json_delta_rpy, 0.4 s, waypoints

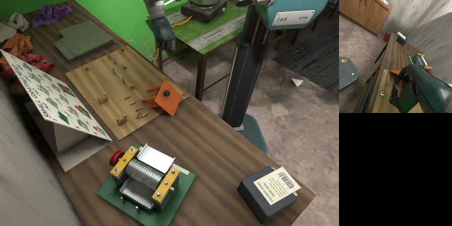R 32 -423 964, 0 1 -100, 94 34 0, 4, tips 18 33 107, 18 58 108, 6 45 63, -10 43 56, -22 42 51. Base. Camera 860 -474 1556, -64 4 -77, 8 100 -2

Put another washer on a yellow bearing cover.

{"arm": {"position": {"x": -0.2, "y": 0.1, "z": 0.2}, "rotation": {"roll": 0.0, "pitch": -0.2, "yaw": 0.8}, "grip": 0.00, "thumb": {"thumb_x": 0.1, "thumb_y": 4.5, "thumb_z": -3.1}, "index": {"index_x": 0.9, "index_y": -5.8, "index_z": -3.3}, "middle": {"middle_x": 0.0, "middle_y": -0.7, "middle_z": -0.4}, "ring": {"ring_x": -0.4, "ring_y": -0.5, "ring_z": -0.4}, "little": {"little_x": 0.7, "little_y": -0.9, "little_z": 0.6}}, "base": {"forward": 23.3, "left": -34.1, "turn_left": 0.0}}
